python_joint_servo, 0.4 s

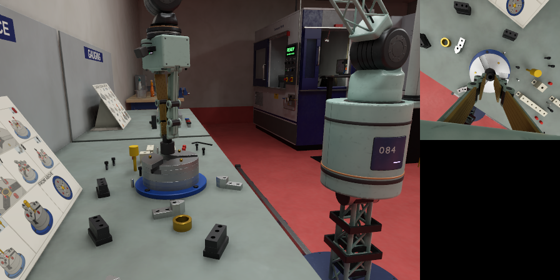R joints 78 40 103 0 37 -17, 193 -750 165, 0 0 -100, -87 -49 0, 25. Torso joints 219. Camera 977 -755 307, -96 15 -22, 15 99 -1
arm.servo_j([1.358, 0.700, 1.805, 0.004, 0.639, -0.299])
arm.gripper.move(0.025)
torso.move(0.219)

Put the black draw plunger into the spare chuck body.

arm.servo_j([1.360, 0.691, 1.824, 0.006, 0.628, -0.302])
arm.gripper.move(0.016)
